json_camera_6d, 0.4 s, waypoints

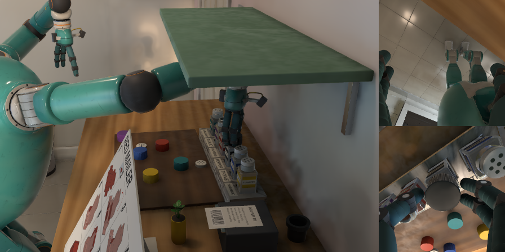R 125 30 1180, -1 92 40, -36 37 -86, 47, tips 0 -33 146, 12 32 147, -12 31 146. L -452 -216 1566, 0 92 40, 61 32 -73, 126, tips 0 75 145, 12 -74 147, -12 -74 147. Base. Camera 617, 0 -92 -40
{"right": {"position": [0.125, 0.030, 1.180], "rotation": [0.932, 0.151, -0.328, -0.361, 0.370, -0.856], "gripper": 0.047, "thumb": [0.000, -0.033, 0.146], "index": [0.012, 0.032, 0.147], "middle": [-0.012, 0.031, 0.146]}, "left": {"position": [-0.452, -0.216, 1.566], "rotation": [0.794, -0.242, 0.557, 0.607, 0.320, -0.727], "gripper": 0.126, "thumb": [0.000, 0.075, 0.145], "index": [0.012, -0.074, 0.147], "middle": [-0.012, -0.074, 0.147]}, "base": [0.000, 0.000, 0.000]}

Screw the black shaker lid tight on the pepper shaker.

{"right": {"position": [0.124, 0.031, 1.180], "rotation": [0.871, -0.185, 0.455, 0.491, 0.353, -0.797], "gripper": 0.047, "thumb": [0.000, -0.033, 0.146], "index": [0.012, 0.032, 0.147], "middle": [-0.012, 0.032, 0.146]}, "left": {"position": [-0.452, -0.216, 1.566], "rotation": [0.794, -0.243, 0.557, 0.607, 0.320, -0.727], "gripper": 0.126, "thumb": [0.000, 0.075, 0.145], "index": [0.012, -0.074, 0.147], "middle": [-0.012, -0.074, 0.147]}, "base": [0.000, 0.000, 0.000]}
